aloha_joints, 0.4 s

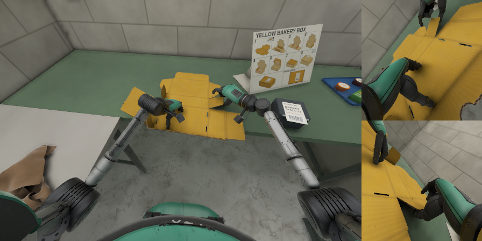R joints 28 24 -18 79 85 -35 -68, 640 -144 43, 53 33 -78, 52 60 61, 33, tips 16 14 124, 15 80 125, 6 44 75, -10 40 66, -22 39 60. L joints 22 16 -28 105 17 -70 5, 519 64 14, 8 -1 -100, -89 45 -7, 96, tips 15 15 121, 21 -104 125, 4 -104 125, -13 -107 121, -28 -104 102. Torso joints 258. Base. Head 4 46. Camera 125 6 504, 61 5 -79, 7 -100 -1
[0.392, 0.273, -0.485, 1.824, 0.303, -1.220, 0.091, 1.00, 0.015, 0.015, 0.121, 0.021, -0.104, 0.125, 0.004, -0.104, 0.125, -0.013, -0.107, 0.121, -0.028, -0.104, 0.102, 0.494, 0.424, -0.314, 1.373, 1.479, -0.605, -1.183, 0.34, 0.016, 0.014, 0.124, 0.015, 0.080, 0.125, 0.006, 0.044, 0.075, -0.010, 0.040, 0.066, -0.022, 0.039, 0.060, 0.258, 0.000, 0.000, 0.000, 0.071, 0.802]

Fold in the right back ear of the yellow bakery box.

[0.417, 0.260, -0.485, 1.770, 0.333, -1.248, 0.085, 1.00, 0.018, 0.008, 0.123, 0.021, -0.106, 0.125, 0.005, -0.107, 0.126, -0.013, -0.107, 0.121, -0.028, -0.104, 0.102, 0.616, 0.446, -0.434, 1.434, 1.192, -0.683, -0.813, 0.32, 0.018, 0.016, 0.125, 0.015, 0.080, 0.126, 0.007, 0.044, 0.074, -0.010, 0.040, 0.067, -0.021, 0.039, 0.060, 0.257, 0.000, 0.000, 0.000, 0.069, 0.802]
